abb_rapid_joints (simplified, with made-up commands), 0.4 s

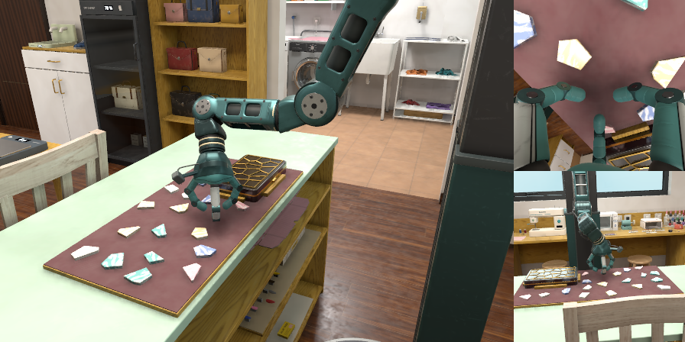R joints -4 15 72 35 -106 64, 420 87 32, 0 0 -100, 57 -82 0, 45, tips 0 -31 137, 27 15 136, -27 15 136. Torso joints 779. Base. Camera -40 799 506, 40 -83 -40, -90 -44 0
MoveAbsJ [-4.4,14.8,72.2,35.2,-106.3,64.0], v10, fine, tool0;
g_MoveTo 45.4;
Set_thumb [0.0,-31.3,136.7];
Set_index [26.7,15.4,136.3];
Set_middle [-26.7,15.4,136.3];
Set_torso [778.5];
Set_base [0.0,0.0,0.0];

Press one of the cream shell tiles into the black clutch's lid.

MoveAbsJ [-8.3,9.2,82.9,39.7,-90.6,92.4], v150, fine, tool0;
g_MoveTo 47.6;
Set_thumb [0.0,-32.3,136.7];
Set_index [27.1,15.7,135.9];
Set_middle [-27.1,15.7,135.9];
